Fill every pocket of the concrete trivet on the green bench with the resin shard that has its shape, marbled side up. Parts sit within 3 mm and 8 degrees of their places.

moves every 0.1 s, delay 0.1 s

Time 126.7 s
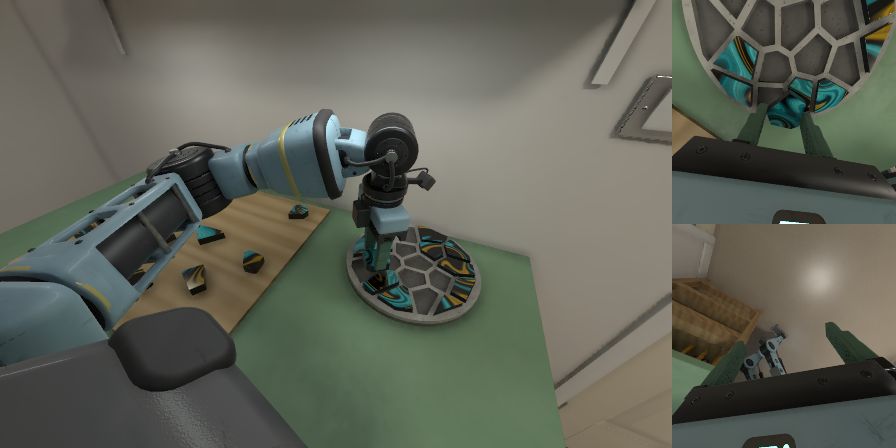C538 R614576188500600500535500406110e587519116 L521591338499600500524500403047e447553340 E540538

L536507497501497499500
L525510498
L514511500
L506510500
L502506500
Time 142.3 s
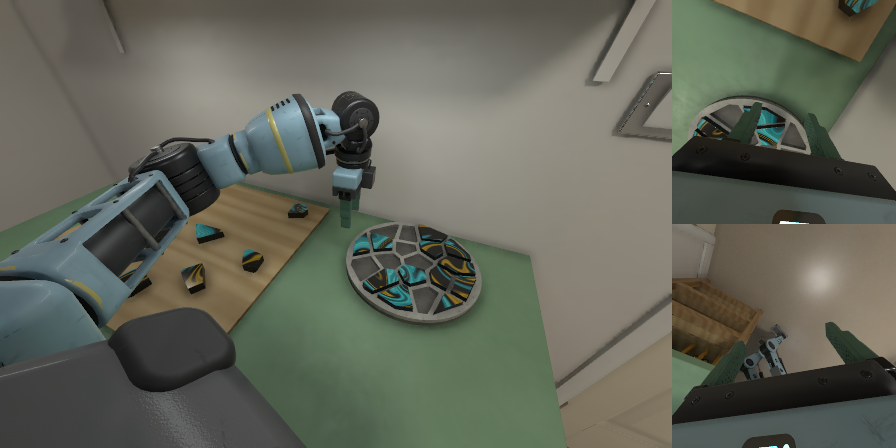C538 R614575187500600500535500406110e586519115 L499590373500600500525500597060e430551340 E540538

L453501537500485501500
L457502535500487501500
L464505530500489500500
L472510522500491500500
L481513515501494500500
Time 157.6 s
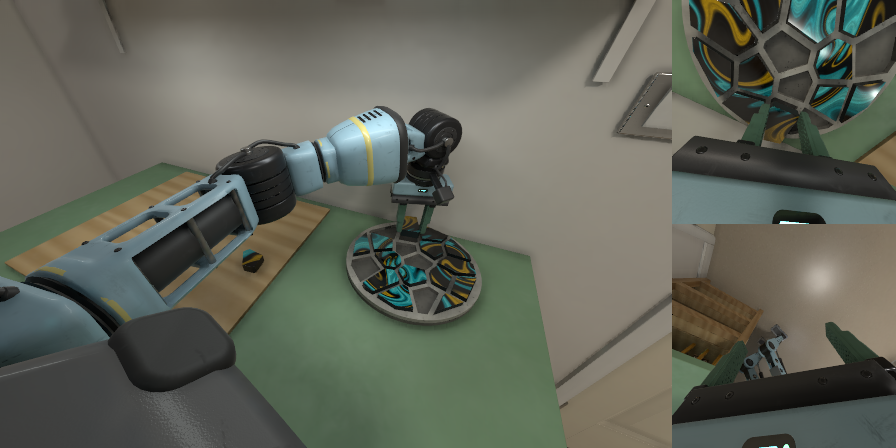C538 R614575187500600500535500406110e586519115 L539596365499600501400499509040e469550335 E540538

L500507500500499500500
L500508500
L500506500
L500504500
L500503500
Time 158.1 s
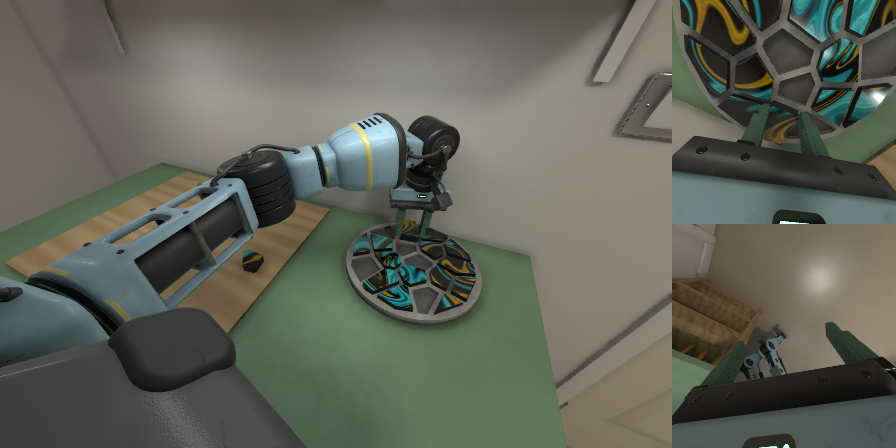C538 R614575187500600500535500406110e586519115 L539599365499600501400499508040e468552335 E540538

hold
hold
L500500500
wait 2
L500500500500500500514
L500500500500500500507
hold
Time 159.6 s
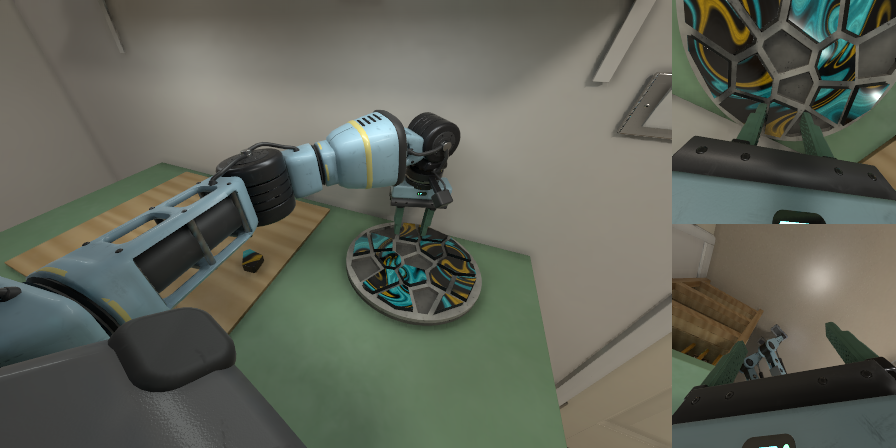C538 R614575187500600500535500406110e586519115 L538596365499600501400499508047e468550335 E540538

L476485496500497500500
L462489494500496500500
L448493491500494500500
L438496489499493500500
L434499488499493500500
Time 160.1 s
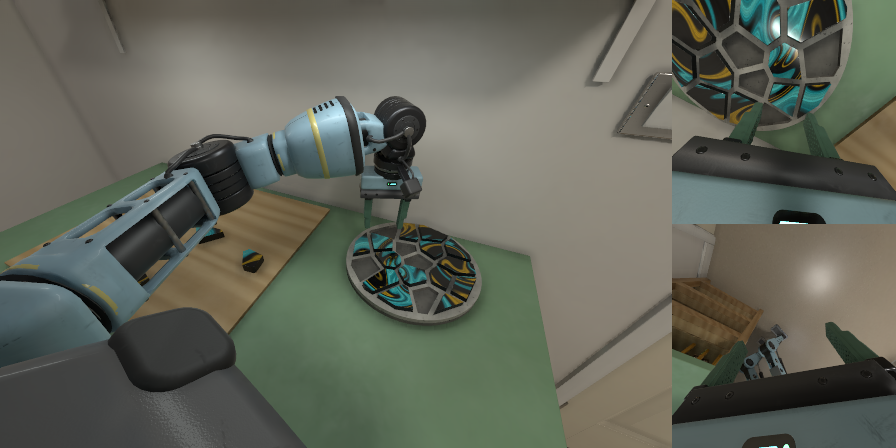C538 R614575187500600500535500406110e586519115 L515590361500600501400500499058e443551340 E540538

L434500488499493500500
L434501488499493501500e435498490
L434500488499493501500e434495484
L434500488499493500500
L436501488499493500500
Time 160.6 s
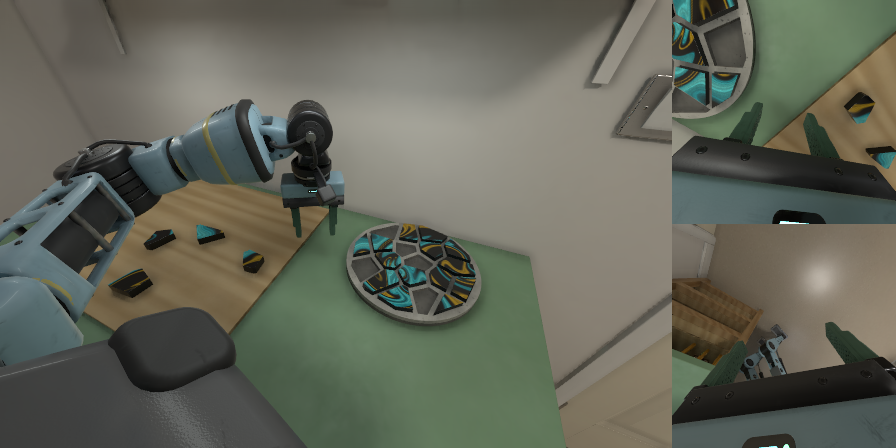C538 R614576188500600500535500406110e587519115 L479590354500600501401500486058e406550333 E540538

L441503489499494501500
L449505491499495501500
L462509493499496500500
L474514495500497500500
L485515498
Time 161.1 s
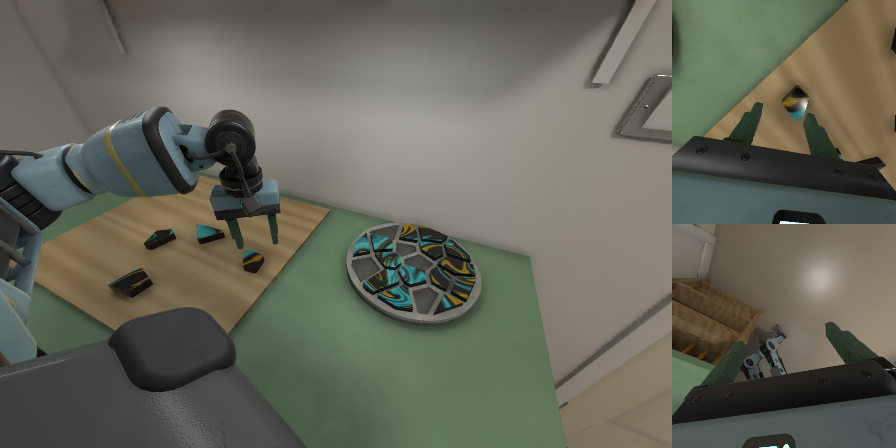C538 R614576188500600500535500406110e587519115 L454594349500600501403500477058e384548319 E540538

L493512499
L498508500
L500504500
L500502500
hold
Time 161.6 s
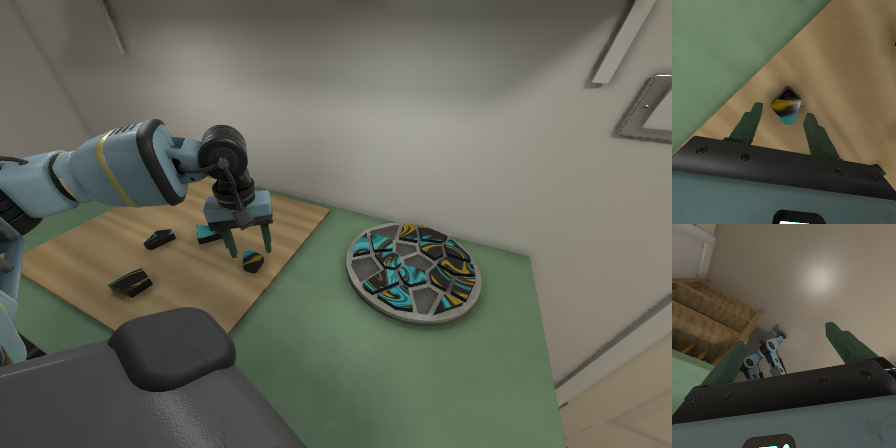C538 R614576187500600500535500406110e587519115 L452598349500600501403500477058e382548317 E540538

hold
hold
L500503500
L500507500
L500508500
L500507500
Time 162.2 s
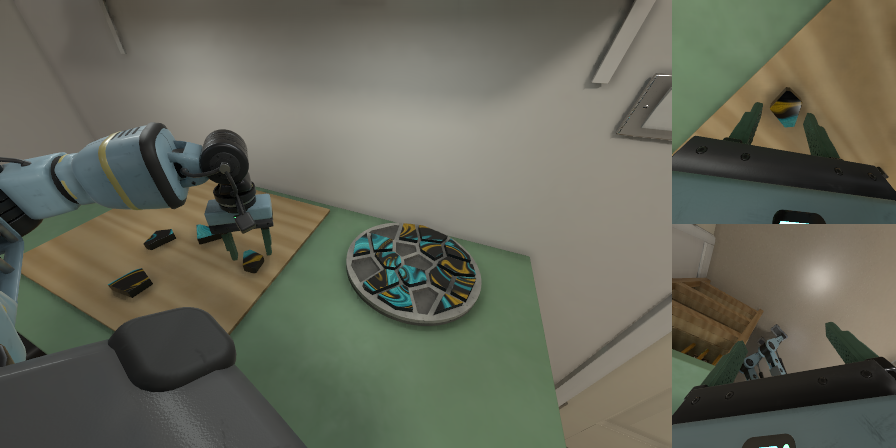C538 R614576187500600500535500406110e587519115 L452600349499600501403500477058e382548317 E540538

L500505500
L500503500
hold
hold
L500500500500500500475
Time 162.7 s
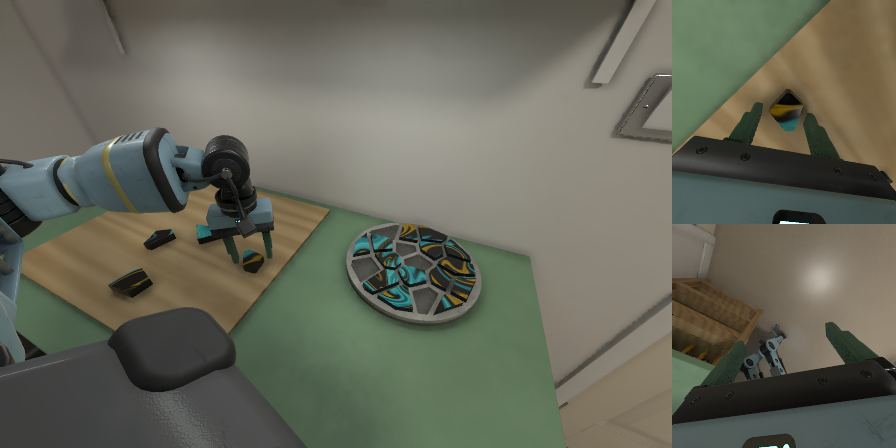C538 R614576188500600500535500406110e587519115 L452602349499600501403500477058e382548317 E540538

hold
hold
hold
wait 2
L500494500500500500490
L501487500
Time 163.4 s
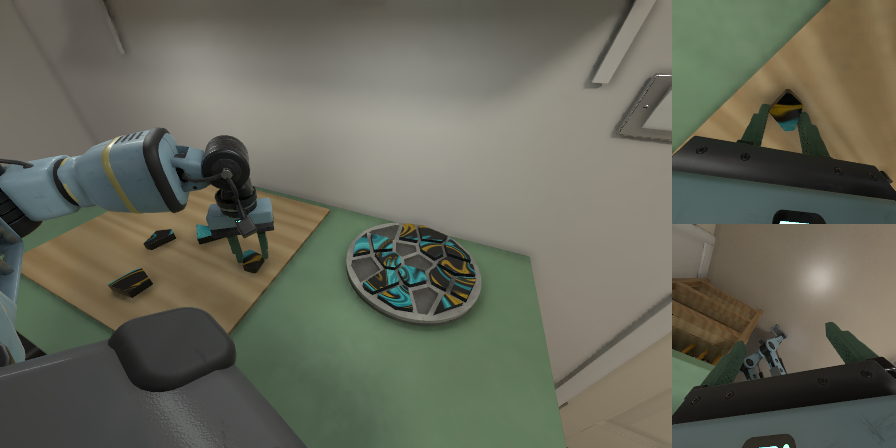C538 R614576187500600500535500406110e587519115 L452602349499600501403500477040e382548317 E540538

L504482500500498500500
L510480500500496500500
L524482500500493500500
L538486499499489500500
L553490499500484501500e547504532
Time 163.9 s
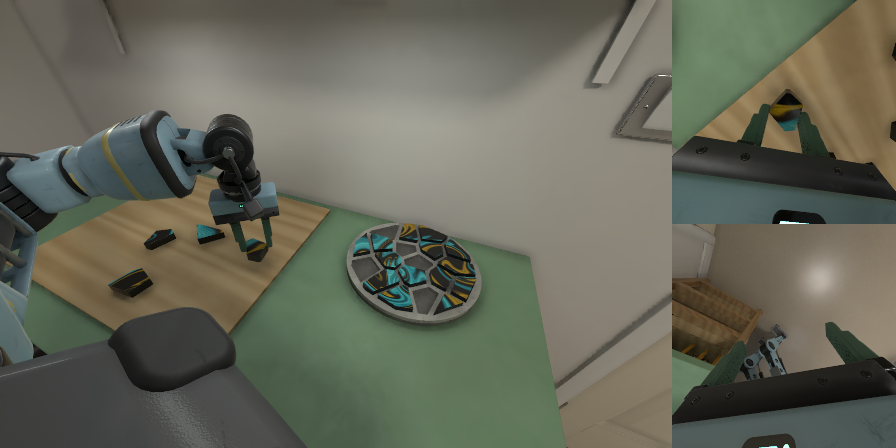C538 R614576188500600500535500406110e587519116 L460592349500600501405500469040e391549325 E540538

L562495499500481501500
L566497499501480500500
L566499499501479499500
L565500499500479499500
L566501498500480500500
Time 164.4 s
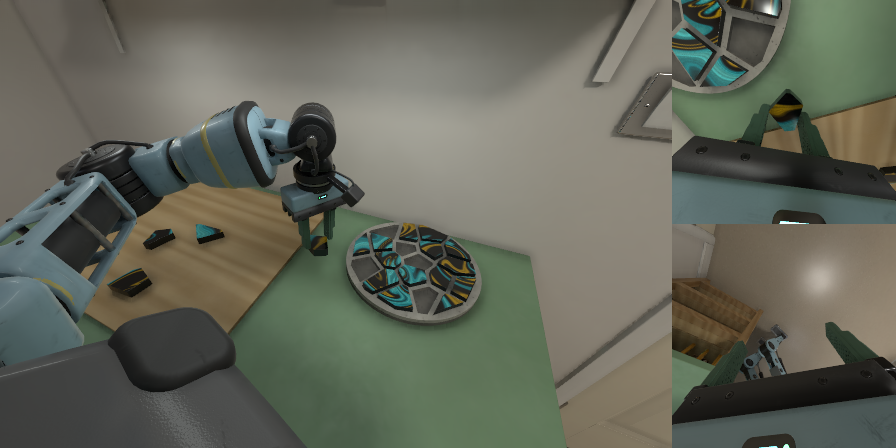C538 R614575187500600500535500406110e586519115 L495590348499600501423500436040e425551339 E540538

L566501499501480500500
L565500499501480499500e560497499
L559501499501481499500e556495495
L551504500501484499500
L538508500501488499500
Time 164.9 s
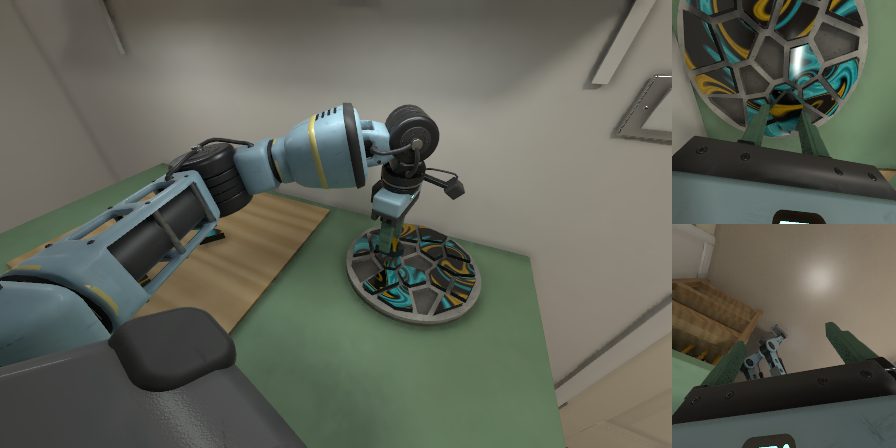C538 R614576187500600500535500406110e587519116 L530591348499600500452499413040e458551338 E540538

L526510501500492499500
L514511501500496499500
L506510501500498499500
L502506500
L501503500
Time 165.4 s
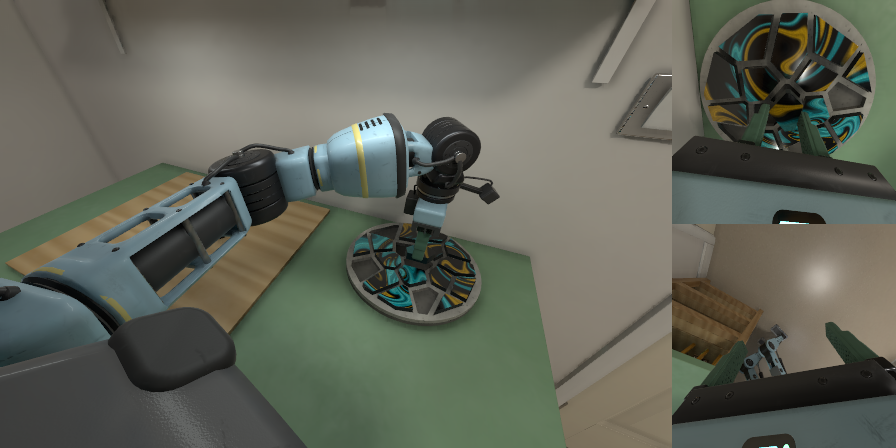C538 R614576187500600500535500406110e587519115 L540596348500600500462500408040e465552336 E540538

hold
hold
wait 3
L500504500500499500500
L500507500
L500508500
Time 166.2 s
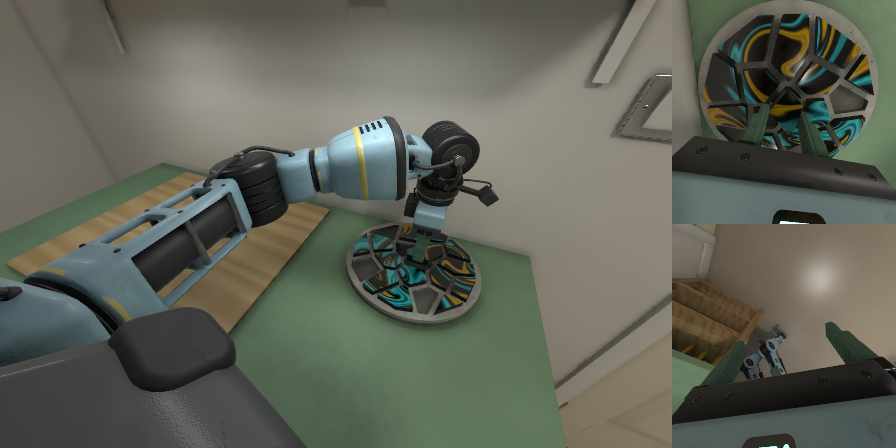C538 R614576187500600500535500406110e587519115 L540597348500600500462500407040e465553336 E540538

L500506500
L500505500
L500503500
L500502500
hold
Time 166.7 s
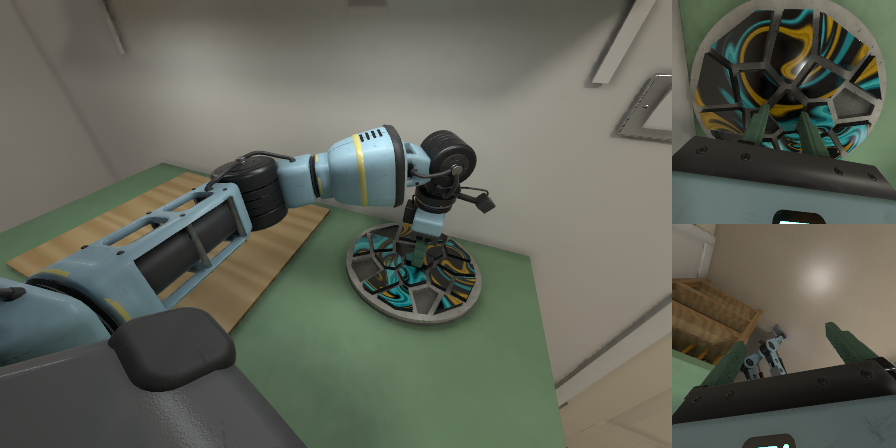C538 R614576187500600500535500406110e587519115 L540600348500600500462500407040e465555336 E540538

hold
hold
L500500500500500500515
L500500500500500500507
hold
hold
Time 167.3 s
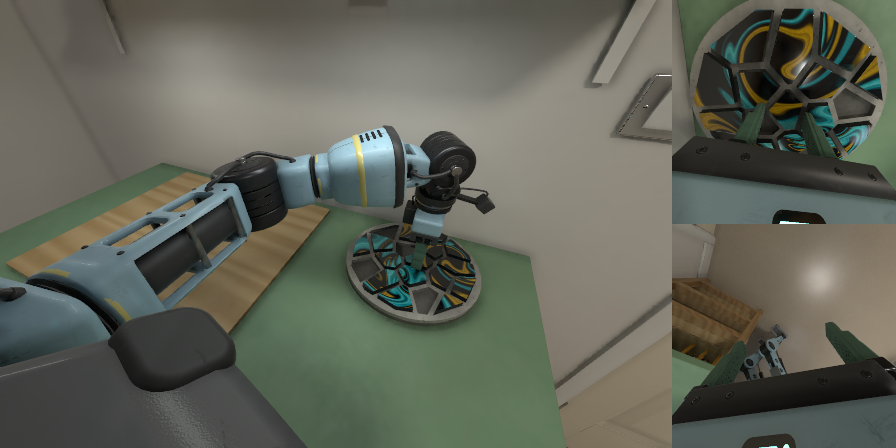C538 R614576187500600500535500406110e587519115 L540600348500600500462500407047e465555336 E540538

hold
hold
L500495500
L499489500
L495484499
L489483499500500500522
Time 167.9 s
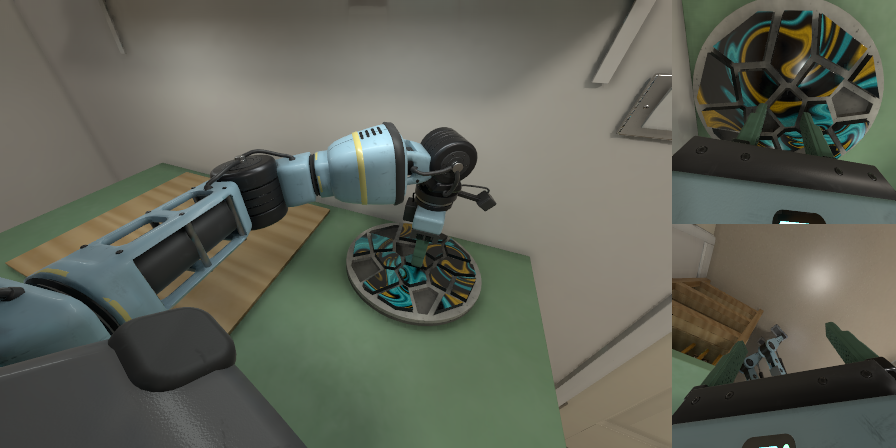C538 R614576187500600500535500406110e586519115 L540597348500600500462500407047e464553337 E540538

L476485498
L462488497500499501500
L448493496
L438496494
L434499494499499500500
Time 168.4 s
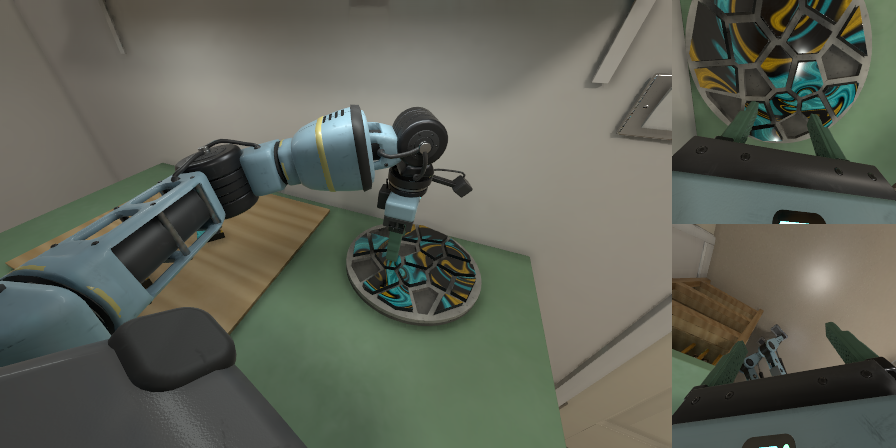C538 R614576188500600500535500406110e586519115 L520590346500600501463501407069e442552340 E540538

L434500494
L434500494
L434501494500499501500
L433501494
L434501494499499501500
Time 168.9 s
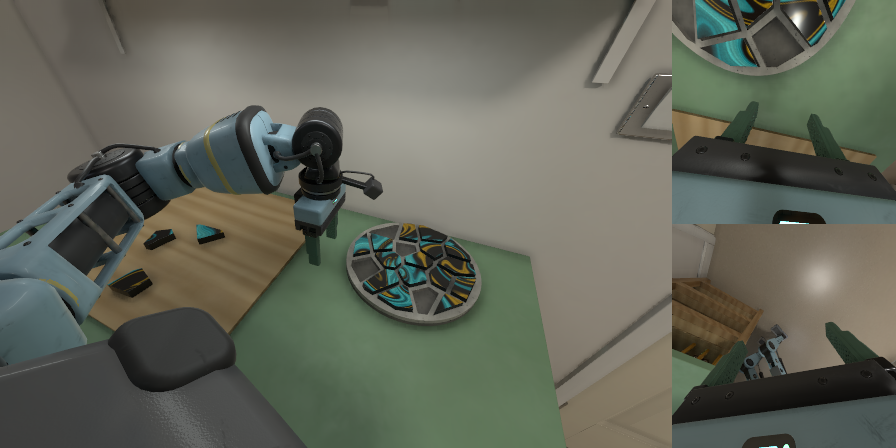C538 R614576187500600500535500406110e586519115 L484590342500600501464501407069e406551333 E540538

L434500494
L434500494499499500500
L435500494
L435500494e450486447
L435500494500499500500e458488443
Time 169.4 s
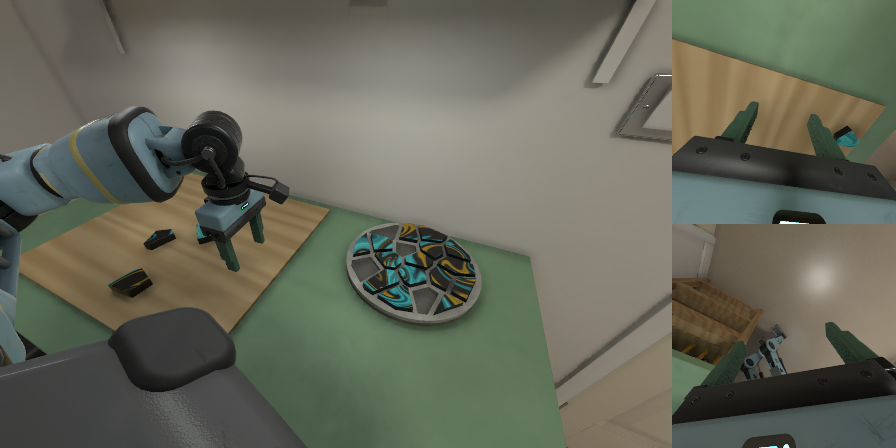C538 R614576187500600500535500406110e587519115 L447590339500600501466500406069e374544307 E540538

L436500494e465489441
L435500494e471492441
L437500495500499501500
L442502496
L450505496
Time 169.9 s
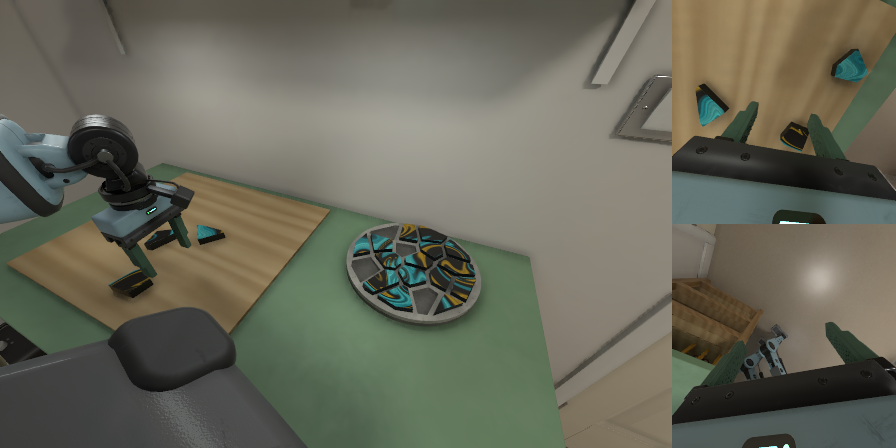C538 R614576188500600500535500406110e587519116 L412591335499600501467501406069e359540276 E540538

L462510497500499500500
L474514498e497503482
L485514499
L493512499
L498508500
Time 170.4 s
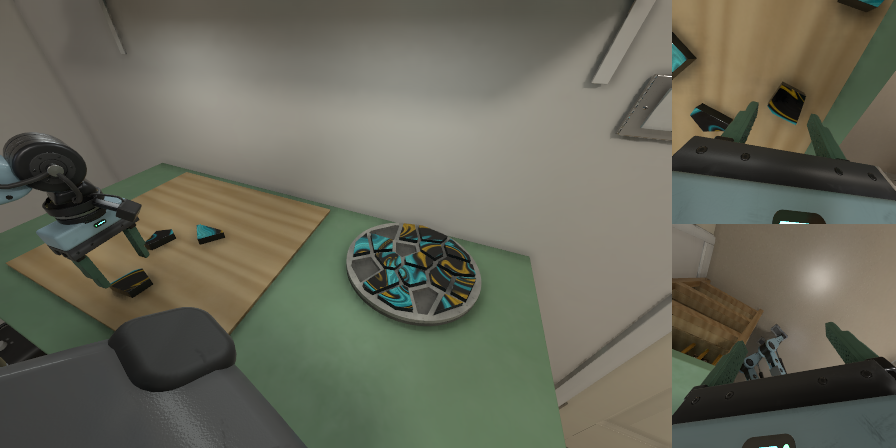C538 R614576188500600500535500406110e587519115 L396597333500600501468500405069e357540266 E540538

hold
L501501500
hold
L500500500
hold
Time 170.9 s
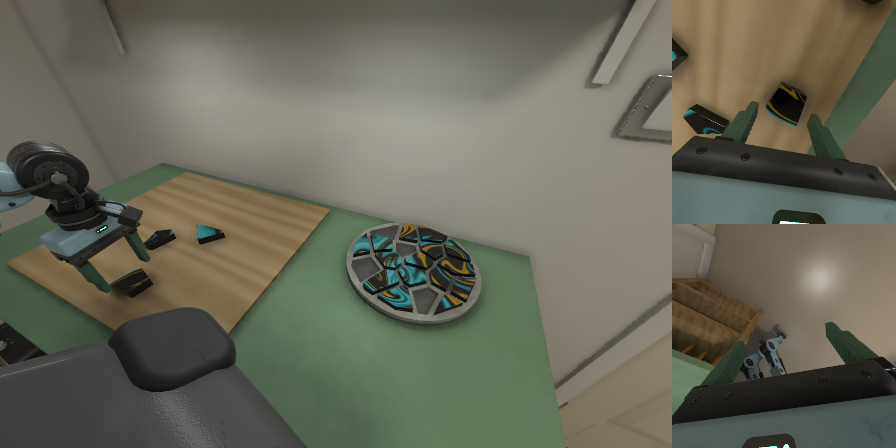C538 R614576188500600500535500406110e587519115 L395598333499600501468500405069e357540266 E540538

L500501500
L500503500
L500506500
L500508500
L500508500
L500505500
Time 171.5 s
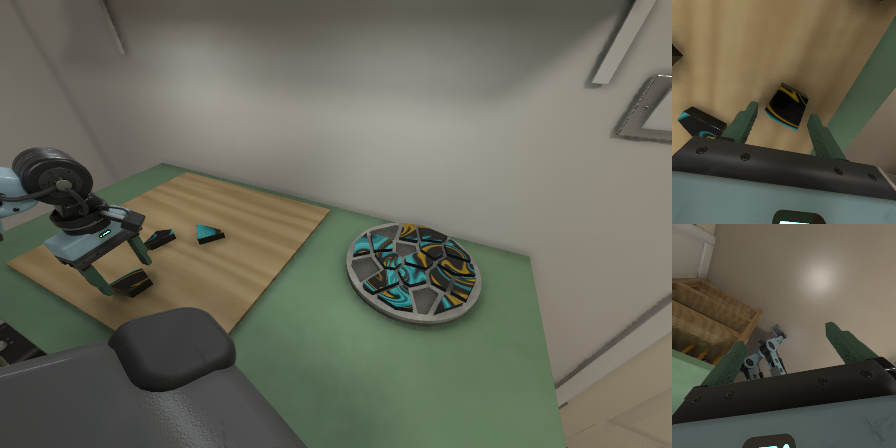C538 R614576188500600500535500406110e587519115 L395602333499600500468500405069e357540267 E540538

L500502500
L500501500
hold
hold
L500500500500501500475
hold
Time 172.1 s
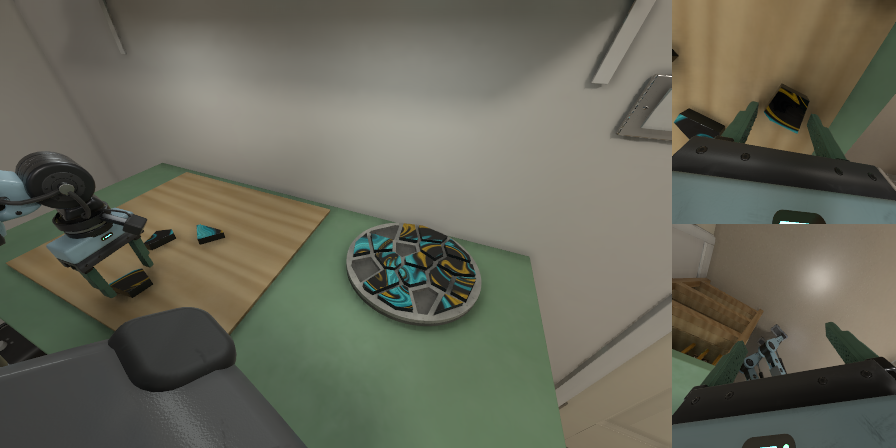C538 R614576188500600500535500406110e587519115 L395602333499600501467500405066e357540267 E540538

hold
hold
hold
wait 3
L500494500
L501487500e500502500
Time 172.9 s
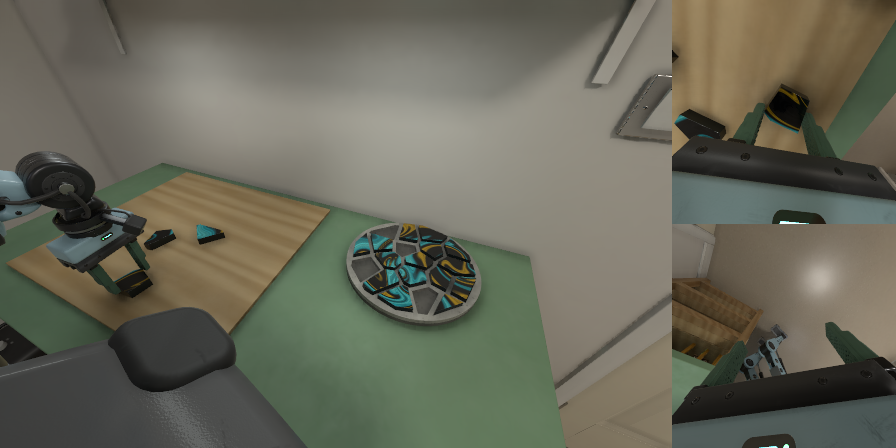C538 R614576188500600500535500406110e587519115 L395601333499600501467500406052e357540267 E540538

L504482500500499500500
L510480501500497500500
L524482502500494500500
L538486503499491500500
L551491504499488500500e509502540
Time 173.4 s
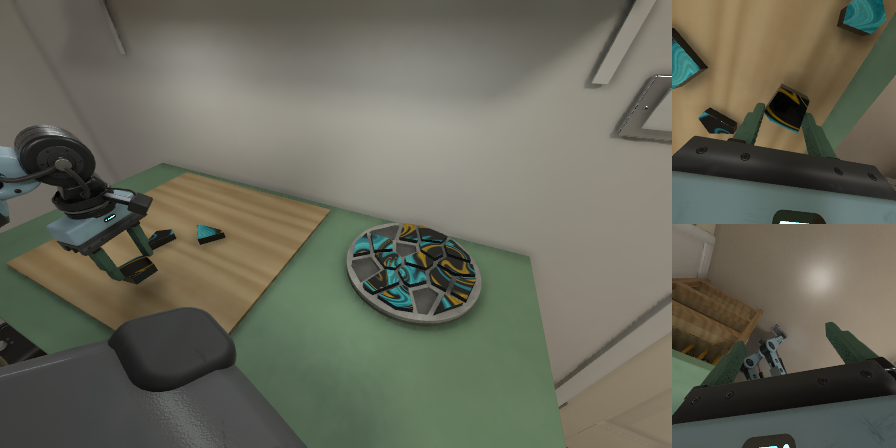C538 R614576188500600500535500406110e587519116 L406592334499600500476500403052e359539274 E540538

L561495504500485500500e515506551
L564498504500484500500e520509556
L564500504500484500500
L564500504500484500500
L564500504500484500500
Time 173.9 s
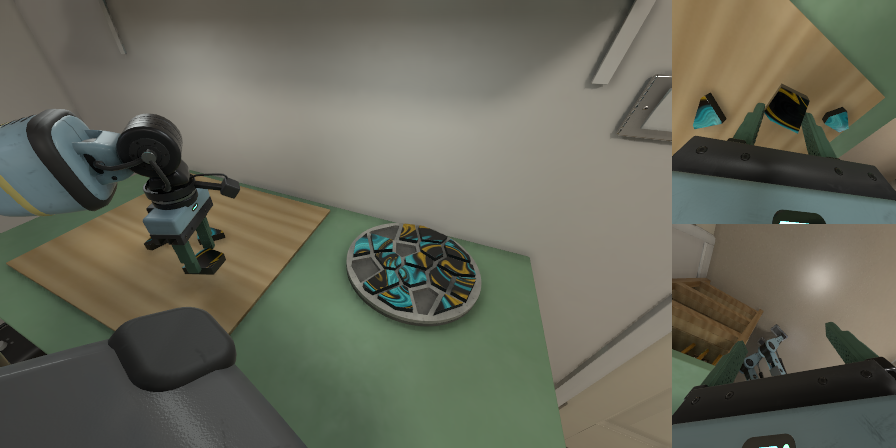C538 R614576188500600500535500406110e587519115 L441591337499600500505500400052e372544305 E540538

L564500505500484499500
L564500505501484499500
L564500504501484500500
L564499504500484500500
L565499504500484499500e562507530
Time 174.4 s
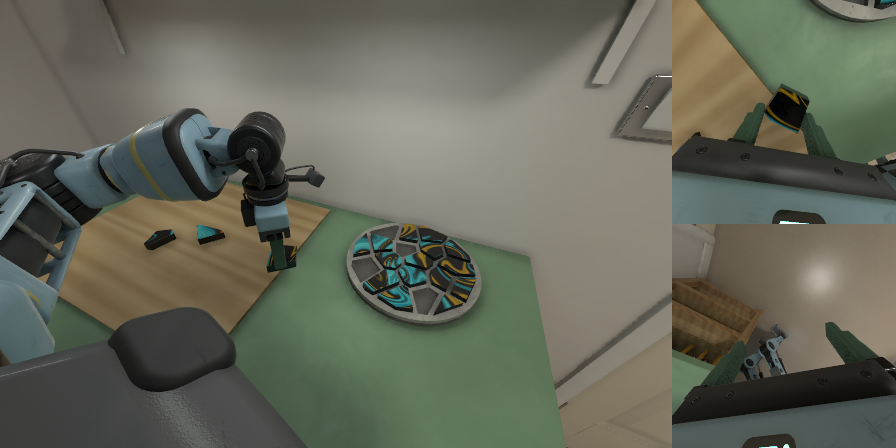C538 R614576188500600500535500406110e587519115 L477590340499600500535500406052e403552331 E540538

L563500504501484499500e562503523
L557501504501486500500
L550503504501488500500
L538507503501491499500
L525510502500494499500
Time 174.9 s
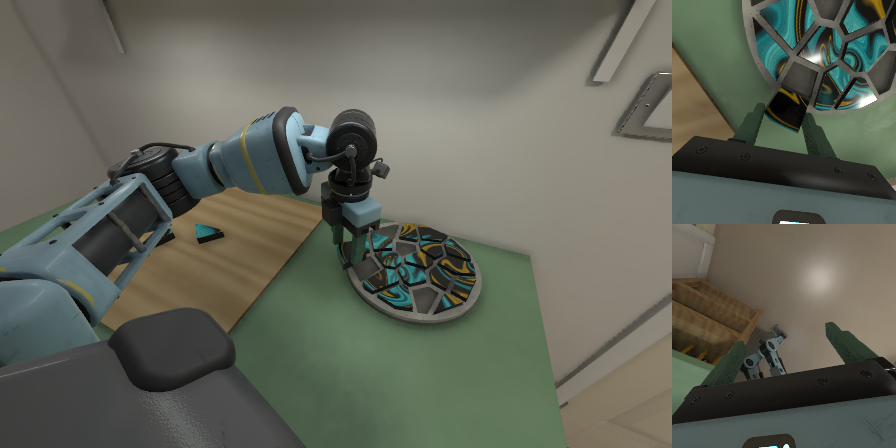C538 R614575187500600500535500406110e586519115 L506591342499600501557501418052e431553340 E540538

L513511501500496499500
L506510501
L502506501
L500503500
L500501500
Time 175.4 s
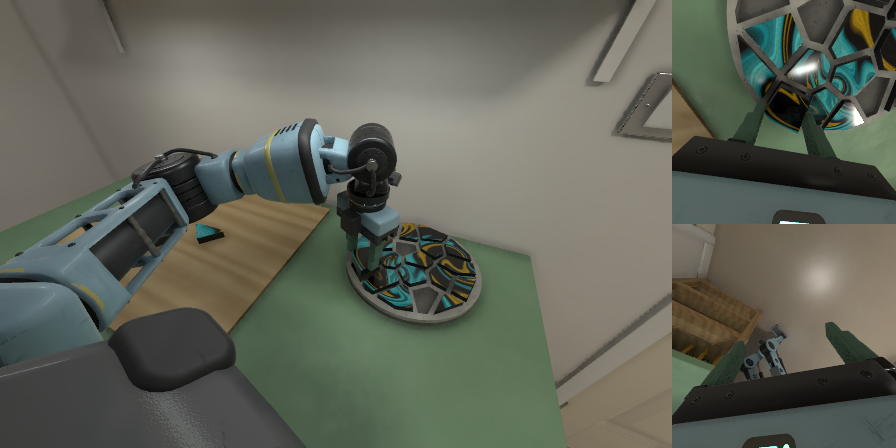C538 R614575187500600500535500406110e586519115 L510596342500600501560501420052e435555340 E540538

hold
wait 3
L500503500500499500500
L500506500
L500507501
L500506501
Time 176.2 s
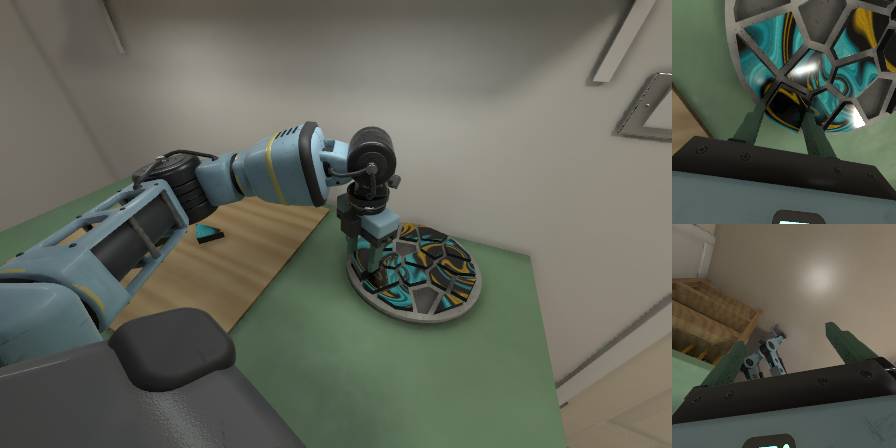C538 R614575187500600500535500406110e586519115 L510597342500600501561501421052e435556340 E540538

L500505500
L500504500
hold
hold
L500502500
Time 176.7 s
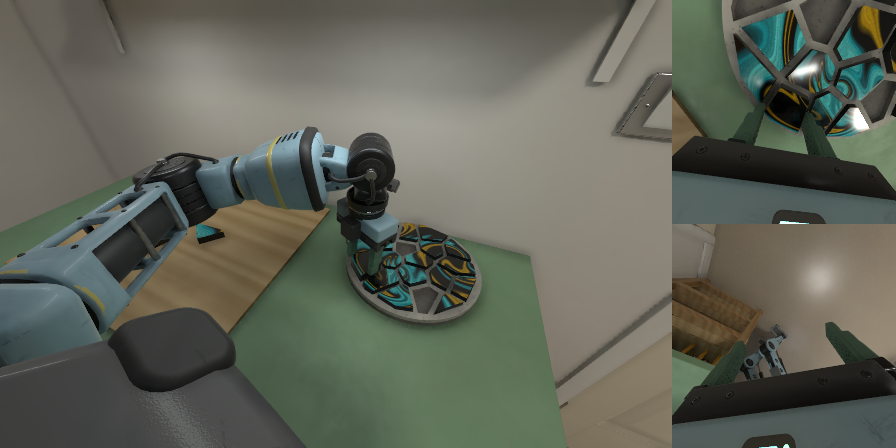C538 R614575187500600500535500406110e586519115 L510599343500600501561501420052e434557340 E540538

hold
hold
L500500500
L500498500
hold
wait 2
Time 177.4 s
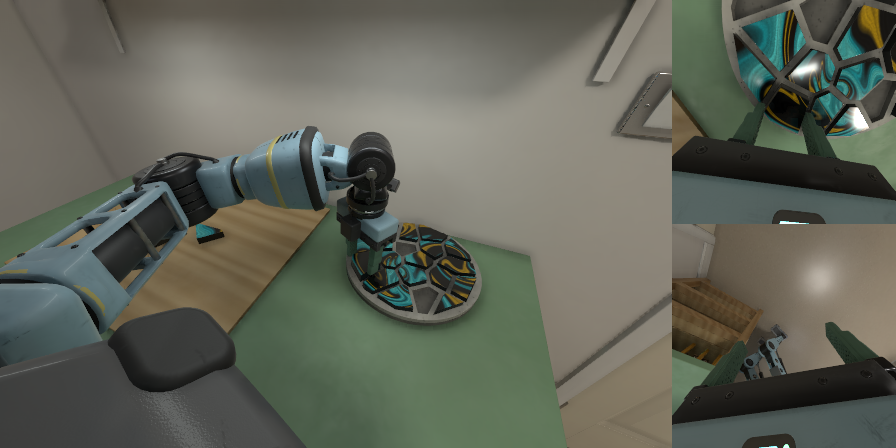C538 R614575187500600500535500406110e586519115 L510599343500600501561501420052e434556340 E540538

L500501500
L500502499
L499502499
hold
L500501500
hold
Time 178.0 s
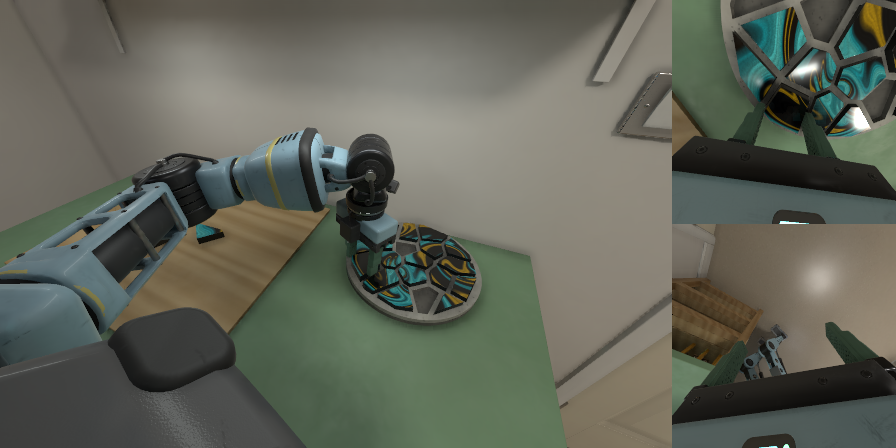C538 R614575187500600500535500406110e586519115 L510599342500600501561501421052e434557339 E540538

hold
hold
L500499500500500500514
L500499500500500500507
hold
hold
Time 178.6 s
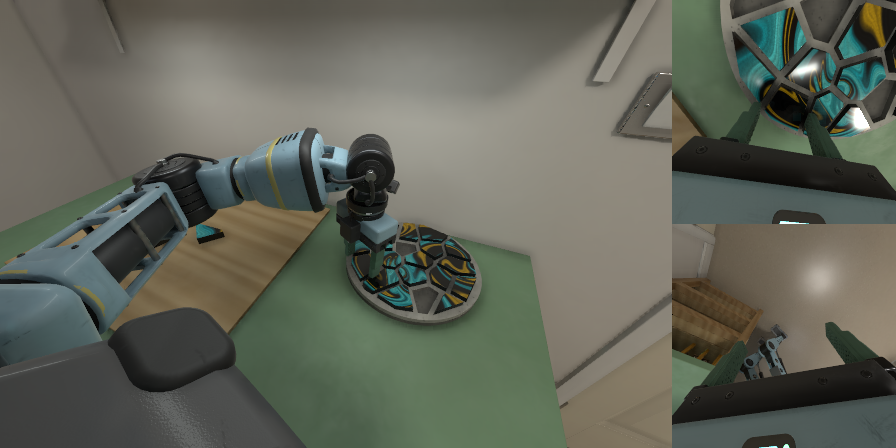C538 R614575187500600500535500406110e586519115 L510599342500600501561501421060e434557340 E540538

hold
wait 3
L500495500
L499490500
L496485501
L491484503500499500497
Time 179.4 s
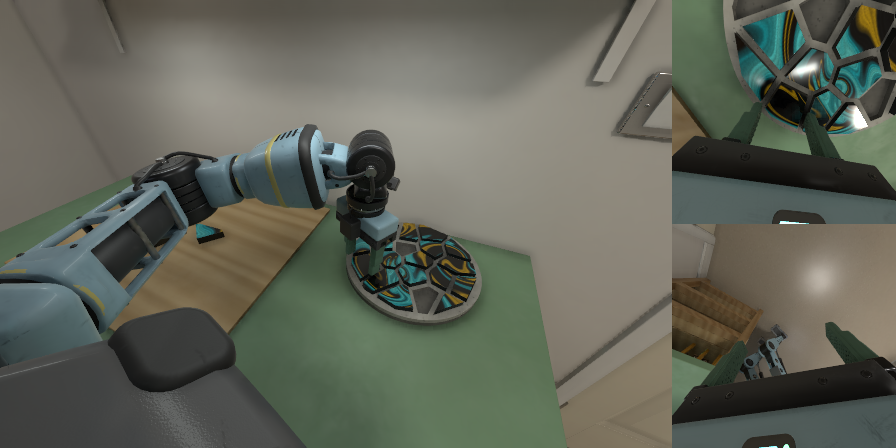C538 R614575187500600500535500406110e586519115 L510596342500600501561501420059e434555340 E540538

L479485505500499500507
L465488507500498500500
L452492510500497500500
L445497511499497501500e447493487
L442499513499497501500
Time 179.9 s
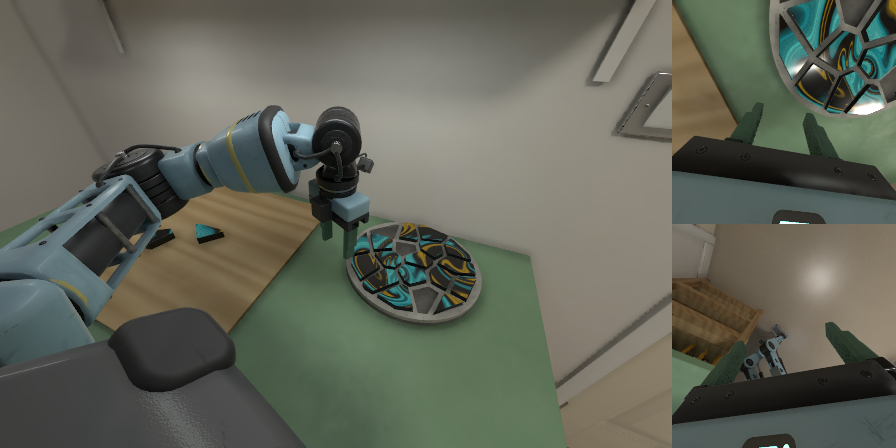C538 R614575187500600500535500406110e586519115 L491590346500600501564501423056e414552336 E540538

L441499513500497500500
L441500512500497500500
L441500512500497500500
L441500513500497500500
L441500513500497501500
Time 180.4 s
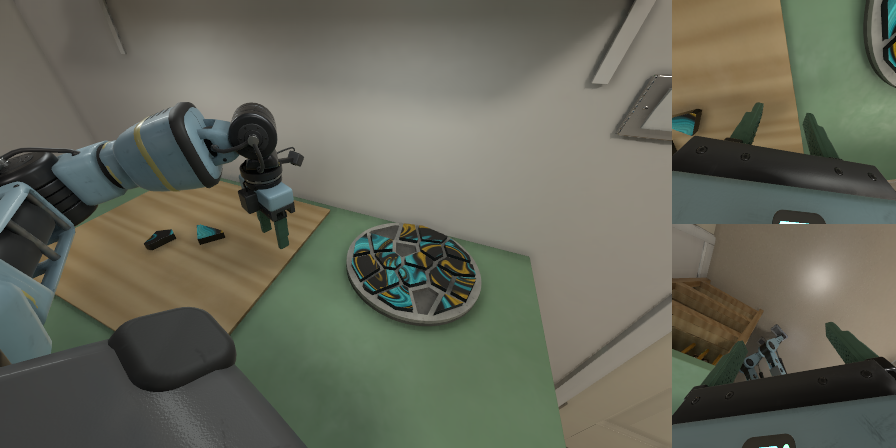C538 R614576188500600500535500406110e587519115 L458590353500600501568501427056e387548321 E540538

L441500513500497501500
L442501513499497500500
L442500513500497500500e475492470
L442500513500497500500e479496472
L441500513500497500500
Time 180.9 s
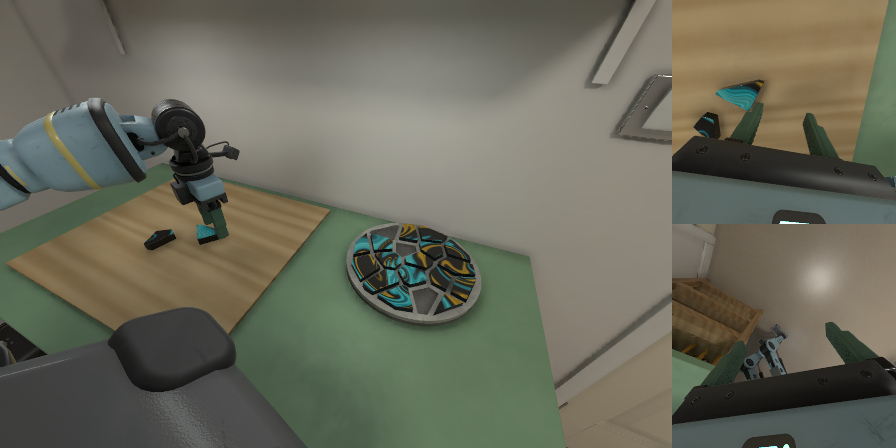C538 R614576187500600500535500406110e586519115 L425590360500600500572500431056e371543303 E540538

L442501512500497501500
L448502511500497501500
L455504510
L466509508501498500500e495500491
L476514505e497502495
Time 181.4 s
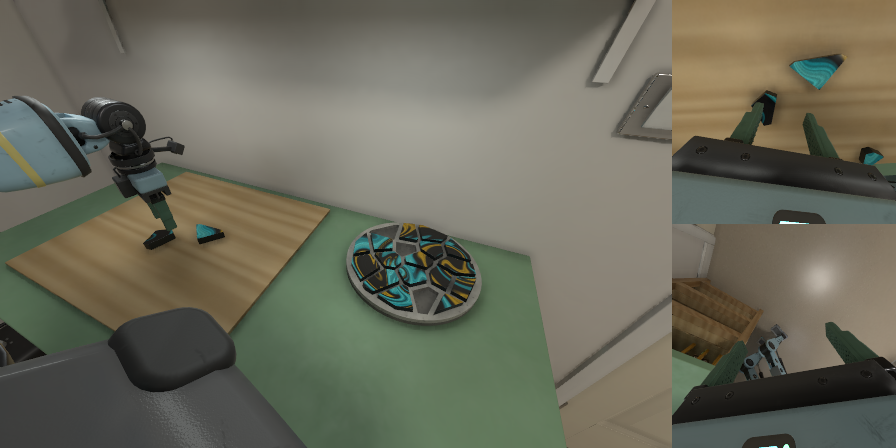C538 R614575187500600500535500406110e586519115 L397591365500600500575500434056e366541295 E540538

L487514503e499502499
L494512501
L498508501
L500504500
L501501500
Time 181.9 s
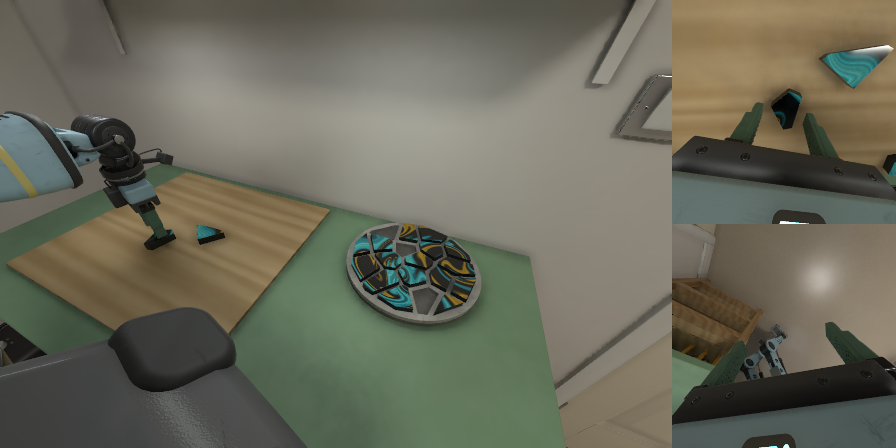C538 R614576188500600500535500406110e587519115 L391598366500600501576501435056e365542294 E540538

hold
L500500500
hold
L500501500
L500503500
L500506500
L500508500
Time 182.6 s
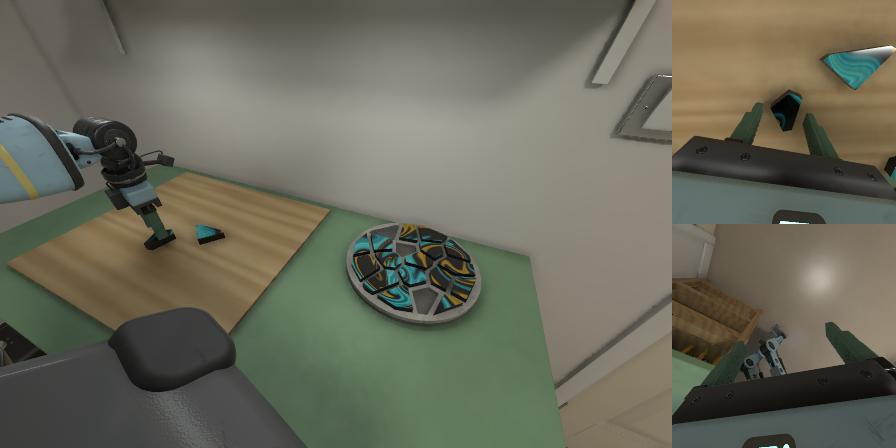C538 R614576188500600500535500406110e587519115 L392600366499600501576501435056e365542294 E540538

L500508500
L500505500
L500502500
L500501500
L500501500500500500475
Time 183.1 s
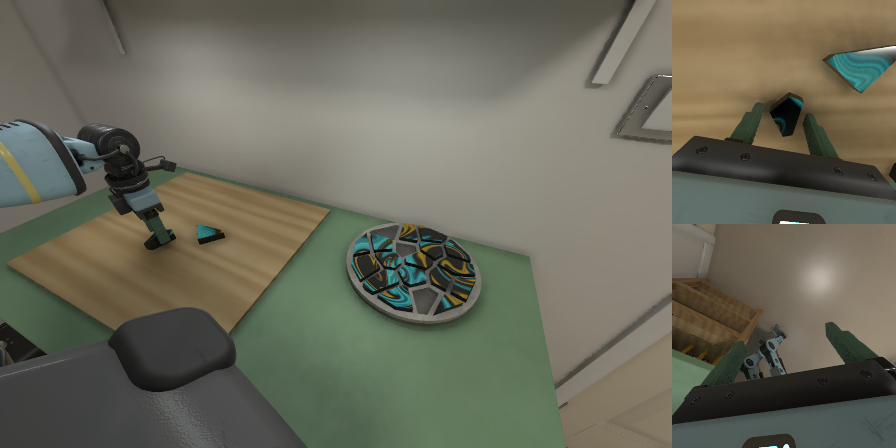C538 R614576188500600500535500406110e587519115 L392602366499600501576501435056e365542294 E540538

hold
hold
hold
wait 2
L500493500500500500490
L500487500
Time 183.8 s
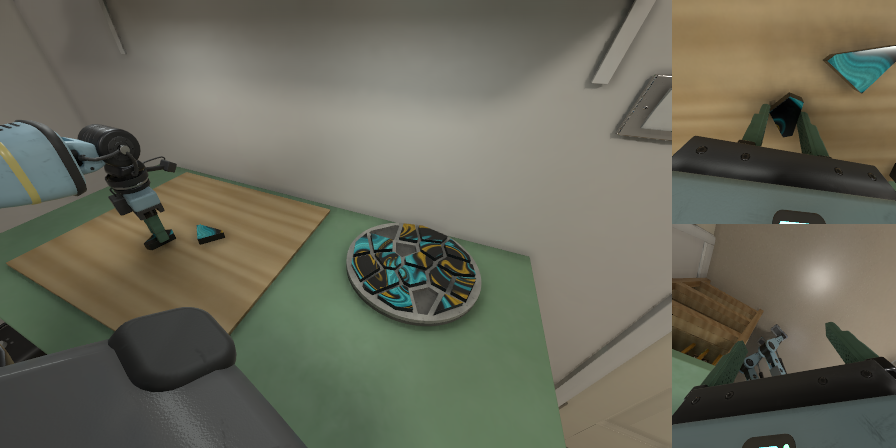C538 R614576188500600500535500406110e587519115 L392602366499600500576501435039e365542294 E540538

L504482499
L509480497
L522482493
L535486490
L547491486499499500500e506506512
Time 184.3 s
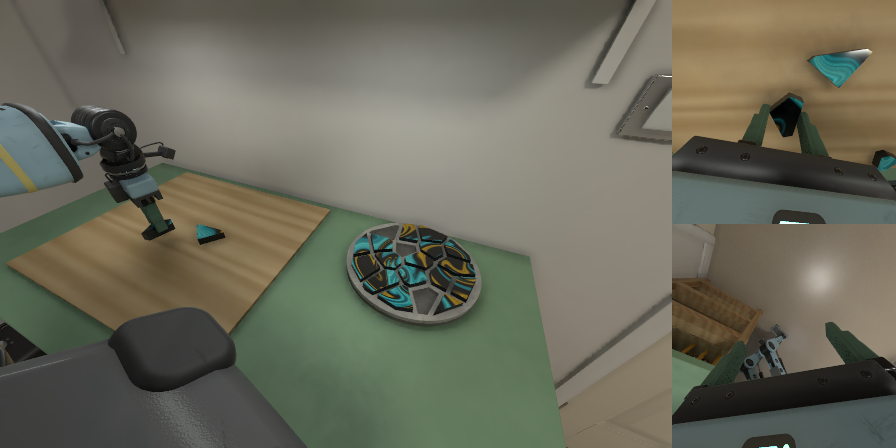C538 R614576188500600500535500406110e587519115 L399592364499600501576501435039e366541295 E540538

L556495483499499500500
L559498482
L559500482500499500500
L560500482
L559499482
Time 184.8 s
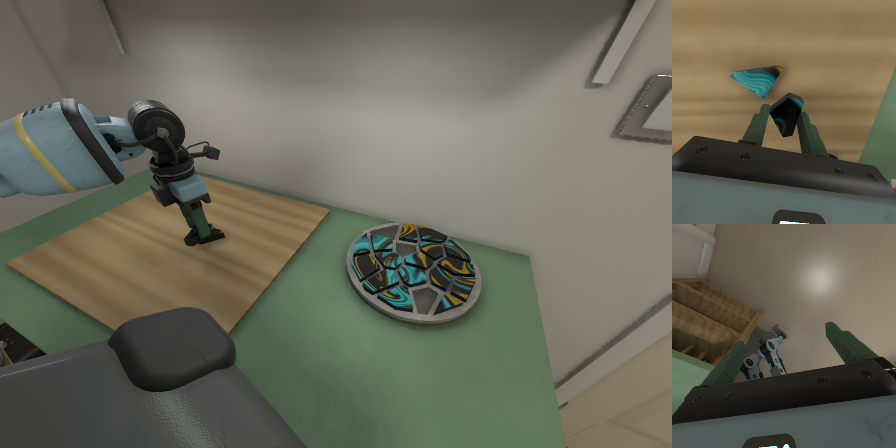C538 R614576188500600500535500406110e587519116 L430590355499600501577501436039e374544307 E540538

L559500483499499499500
L559500483
L560500482500499500500
L559500482e546509534
L559500483500499500500e549506531
